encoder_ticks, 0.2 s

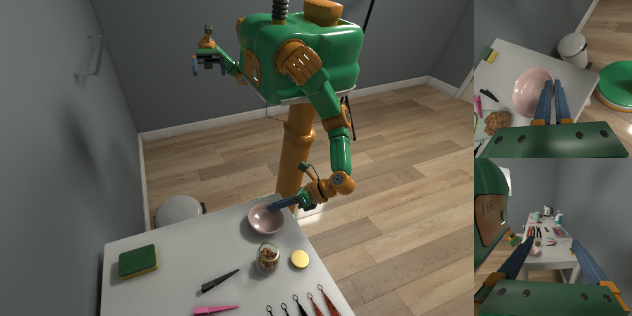R joints -11 19 33 140 -65 90 -46, 248 -74 343, 21 97 -7, 98 -21 4, 80. L joints -42 2 56 93 87 -79 45, 162 288 30, 65 -38 -65, -72 -58 -38, 6. Torso joints 823. Camera 417 689 669, -24 -70 -68, -94 33 -1
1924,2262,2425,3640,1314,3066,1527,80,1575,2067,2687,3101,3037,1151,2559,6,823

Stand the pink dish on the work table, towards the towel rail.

1925,2263,2425,3640,1314,3066,1529,80,1577,2070,2684,3101,3030,1152,2567,22,823
